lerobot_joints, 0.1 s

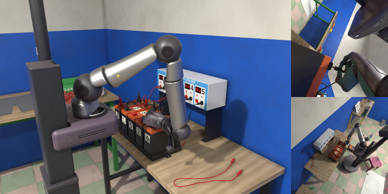R joints 41 64 7 106 -134 -94 -67, 373 22 1037, 50 86 -11, -84 51 18, 0, tips 17 36 105, 19 56 108, 7 45 62, -10 43 56, -22 42 51. Torso joints 830. Base. Camera -216 -892 1502, 49 81 -32, 85 -53 -2
{"j1.pos": 41.0, "j2.pos": 64.3, "j3.pos": 6.9, "j4.pos": 106.2, "j5.pos": -134.2, "j6.pos": -93.6, "j7.pos": -66.9, "grip.pos": 0, "thumb_x.pos": 17.0, "thumb_y.pos": 36.4, "thumb_z.pos": 105.1, "index_x.pos": 18.9, "index_y.pos": 55.7, "index_z.pos": 107.5, "middle_x.pos": 6.6, "middle_y.pos": 44.9, "middle_z.pos": 62.5, "ring_x.pos": -9.9, "ring_y.pos": 43.2, "ring_z.pos": 55.6, "little_x.pos": -21.7, "little_y.pos": 41.6, "little_z.pos": 50.6, "t1.pos": 829.9, "forward.pos": 0.0, "left.pos": 0.0, "turn_left.pos": 0.0}

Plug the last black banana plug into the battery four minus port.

{"j1.pos": 41.1, "j2.pos": 65.2, "j3.pos": 6.7, "j4.pos": 105.9, "j5.pos": -133.9, "j6.pos": -93.3, "j7.pos": -66.9, "grip.pos": 0, "thumb_x.pos": 21.6, "thumb_y.pos": 58.6, "thumb_z.pos": 91.1, "index_x.pos": 23.9, "index_y.pos": 33.8, "index_z.pos": 89.6, "middle_x.pos": 6.6, "middle_y.pos": 44.9, "middle_z.pos": 62.4, "ring_x.pos": -10.0, "ring_y.pos": 43.0, "ring_z.pos": 55.6, "little_x.pos": -21.0, "little_y.pos": 40.8, "little_z.pos": 51.3, "t1.pos": 829.8, "forward.pos": 0.1, "left.pos": 0.0, "turn_left.pos": 0.0}
